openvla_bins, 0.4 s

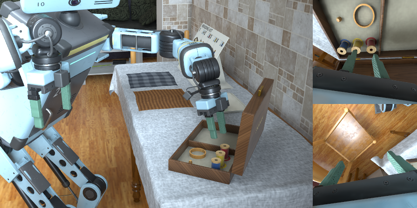R -258 23 956, 1 93 37, 34 -35 87, 110. L 201 92 1238, 21 96 19, 69 -28 67, 40. Base. Camera 658, -1 -93 -37

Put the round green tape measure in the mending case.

128 128 128 128 128 128 255 143 102 197 128 89 112 111 128 128 128
